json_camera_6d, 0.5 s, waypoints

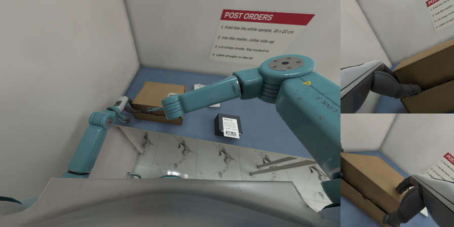R -1 -24 583, -7 47 88, 17 -87 47, 71, tips 15 4 125, 21 90 125, 4 90 125. L -213 -37 660, 28 20 94, 8 97 -23, 18, tips 52 -16 122, 20 -48 125, 5 -50 125. Base. Camera 620, 0 -56 -83
{"right": {"position": [-0.001, -0.024, 0.583], "rotation": [-0.983, -0.183, 0.014, 0.168, -0.866, 0.471], "gripper": 0.071, "thumb": [0.015, 0.004, 0.125], "index": [0.021, 0.090, 0.125], "middle": [0.004, 0.090, 0.125]}, "left": {"position": [-0.213, -0.037, 0.660], "rotation": [0.955, -0.140, -0.260, 0.080, 0.970, -0.228], "gripper": 0.018, "thumb": [0.052, -0.016, 0.122], "index": [0.020, -0.048, 0.125], "middle": [0.005, -0.050, 0.125]}, "base": [0.000, 0.000, 0.000]}

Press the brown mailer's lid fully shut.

{"right": {"position": [-0.001, -0.014, 0.593], "rotation": [-0.981, -0.193, 0.024, 0.181, -0.862, 0.474], "gripper": 0.071, "thumb": [0.015, 0.004, 0.125], "index": [0.021, 0.090, 0.125], "middle": [0.004, 0.089, 0.125]}, "left": {"position": [-0.212, -0.035, 0.663], "rotation": [0.955, -0.144, -0.259, 0.083, 0.969, -0.234], "gripper": 0.014, "thumb": [0.053, -0.019, 0.122], "index": [0.021, -0.048, 0.125], "middle": [0.005, -0.050, 0.124]}, "base": [0.000, 0.000, 0.000]}
